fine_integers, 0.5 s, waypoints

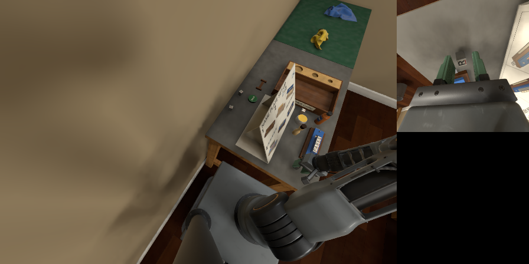R 387 -142 50, 1 19 -98, 10 98 19, 38. Base. Head 31 65. Camera -7 198 791, 36 22 -90, 52 -86 0
38729,-14173,5001,1591,31218,2953,3814,0,0,0,5446,11307

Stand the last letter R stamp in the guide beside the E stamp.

38753,-14194,3228,1591,31195,2928,1214,13,1,7,5437,11299
